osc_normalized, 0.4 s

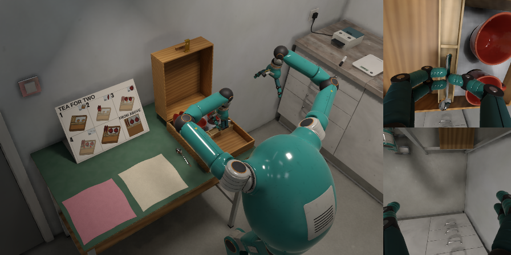R 485 -381 208, 12 1 -99, 99 0 12, 126, tips 0 -91 135, 12 89 136, -12 90 136. L 496 -49 75, 11 0 -99, 99 -1 11, 1, tips 0 10 130, 12 -8 130, -12 -8 130. Base. Camera -502 962 1446, 55 -46 -70, -60 -80 5

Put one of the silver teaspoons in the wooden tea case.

[0.000, 0.000, 0.000, 0.000, 0.000, 0.000, -1.00, 0.000, 0.000, 0.000, 0.000, 0.000, 0.000, 0.000, 0.000, 0.000, 0.038, -0.006, -0.121, 0.001, -0.018, -0.005, 0.99, 0.000, -0.002, -0.010, 0.000, 0.000, 0.000, 0.000, 0.000, 0.000, 0.000, 0.000, 0.000]
